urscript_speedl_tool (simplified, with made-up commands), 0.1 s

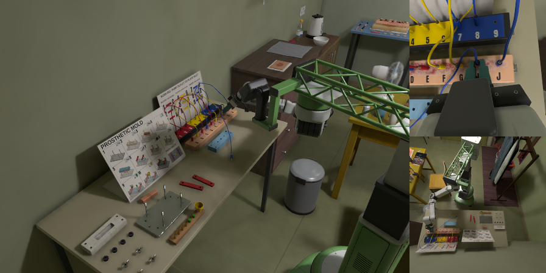R 123 1016 1763, -56 77 30, 46 -1 89, 11. Base. Camera 1086, 0 57 82, 100 1 0

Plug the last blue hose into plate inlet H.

speedl(in_tool([-0.009, 0.005, 0.004, 0.00, 0.00, 0.00]), a=5)
rq_move(254)
set_base([0.000, 0.000, 0.00])
